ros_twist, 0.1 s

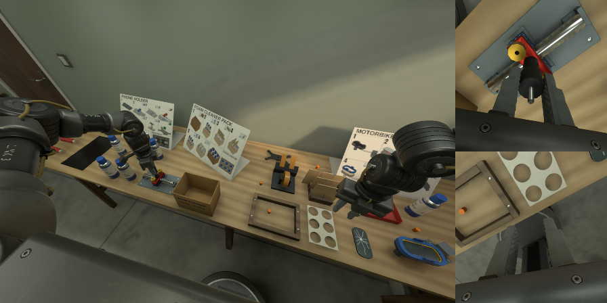R 419 -290 242, 0 0 -100, -34 -94 0, 31. L 500 499 106, -1 1 -100, 83 56 0, 25. Base. Camera 128 20 727, 68 17 -71, 24 -97 0

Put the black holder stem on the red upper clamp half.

right_twist: {linear: {x: 0.000, y: 0.000, z: 0.000}, angular: {x: 0.00, y: 0.00, z: 0.00}}
right_gripper: {position: 0.031}
left_twist: {linear: {x: 0.000, y: 0.000, z: 0.000}, angular: {x: -0.01, y: 0.03, z: -2.16}}
left_gripper: {position: 0.000}
cmd_vel: {linear: {x: 0.000, y: 0.000}, angular: {z: 0.00}}
